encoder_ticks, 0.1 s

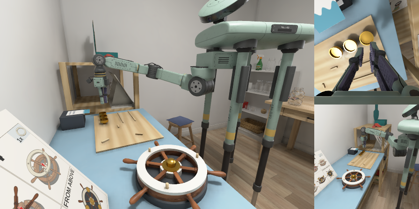R joints 53 99 -81 76 97 -101 -146, 801 -146 916, -1 1 -100, -16 -99 -1, 14. Torso joints 606. Base. Camera 577 770 1144, -13 -95 -28, -99 13 0
2649,3176,1131,2911,3154,893,384,14,606,0,0,2048

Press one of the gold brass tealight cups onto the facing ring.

2644,3151,1119,2879,3120,910,255,14,606,0,0,2048
